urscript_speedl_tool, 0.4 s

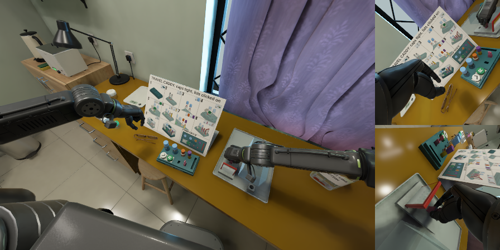R 206 573 284, 28 95 17, -82 14 55, 2, tips 13 29 104, 13 50 105, 5 37 54, -8 34 49, -18 33 44. L -197 408 353, 1 100 0, -69 0 -73, 5, tips 13 -27 104, 13 -53 106, 6 -36 62, -8 -34 56, -18 -32 50. Base. Head 14 49. Camera 1370, 0 75 66, 100 0 0

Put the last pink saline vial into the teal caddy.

speedl(in_tool([0.018, 0.067, -0.129, -0.23, -0.11, -0.73]), a=5) # right
rq_move(255) # right
set_thumb([0.000, 0.000, 0.000]) # right
set_index([0.000, 0.000, 0.000]) # right
set_middle([0.000, 0.001, -0.002]) # right
set_ring([0.000, 0.000, -0.003]) # right
set_little([0.000, 0.000, 0.000]) # right
speedl(in_tool([0.003, 0.001, -0.003, 0.00, -0.03, 0.00]), a=5) # left
rq_move(241) # left
set_thumb([0.000, 0.000, 0.000]) # left
set_index([0.000, 0.000, 0.000]) # left
set_middle([0.000, 0.000, 0.000]) # left
set_ring([0.000, 0.000, 0.000]) # left
set_little([0.000, 0.000, 0.000]) # left
set_base([0.000, 0.000, 0.000])
set_head([0.00, 0.00])
